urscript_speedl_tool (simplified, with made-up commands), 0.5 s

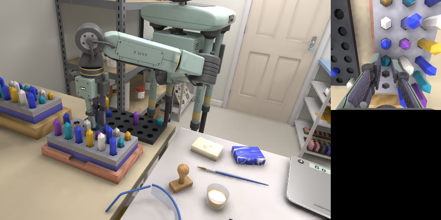R -183 370 596, 0 100 1, -37 0 -93, 21. Base. Camera 1370, 4 47 88, 100 -9 0

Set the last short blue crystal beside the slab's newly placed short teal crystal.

speedl(in_tool([-0.060, -0.155, -0.020, -0.01, 0.00, 0.38]), a=5)
rq_move(203)
set_base([0.000, 0.000, 0.000])
